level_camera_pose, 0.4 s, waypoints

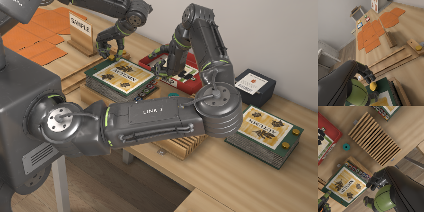R 31 611 987, -75 46 48, 39 89 -25, 21, tips 15 29 124, 24 64 125, 6 65 125, -10 40 66, -21 39 60. L -113 718 1181, 0 100 -1, 88 0 -48, 27, tips 15 -26 124, 24 -68 125, 7 -68 125, -10 -40 66, -21 -39 59. Base. Camera 1632, 4 62 79, 100 -7 0
R508653497425546548539589475021t500500500i500500500m500500500r500500500l500500500 L472679545500600499588500452027t500500500i500500500m500500500r500500500l500500500 B500500500

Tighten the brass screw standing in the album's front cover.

R508653497425546548539589475020i500500499r500500499 L472679545500600499587500451016t500494500i500507500m500507500
